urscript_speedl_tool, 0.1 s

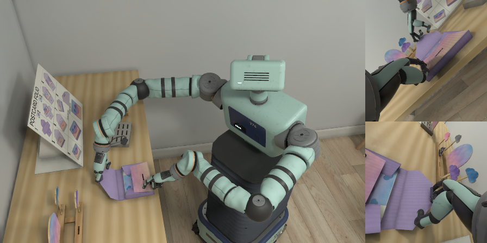R -280 1067 867, 5 99 15, -31 16 -94, 29, tips 13 11 91, 13 69 91, 6 36 62. L -70 1094 823, -19 98 -3, 96 19 19, 0, tips 27 -65 79, 24 -91 102, 4 -34 54. Base. Camera 1911, 2 67 75, 100 -3 0

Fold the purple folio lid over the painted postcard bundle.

speedl(in_tool([0.055, -0.057, -0.082, -0.08, -0.09, -0.43]), a=5) # right
rq_move(166) # right
set_thumb([0.000, 0.000, 0.000]) # right
set_index([0.002, -0.010, 0.006]) # right
set_middle([0.000, 0.000, 0.000]) # right
speedl(in_tool([0.000, 0.000, 0.000, 0.00, 0.00, 0.00]), a=5) # left
rq_move(255) # left
set_thumb([0.000, 0.000, 0.000]) # left
set_index([0.000, 0.000, 0.000]) # left
set_middle([0.000, 0.000, 0.000]) # left
set_base([0.000, 0.000, 0.00])
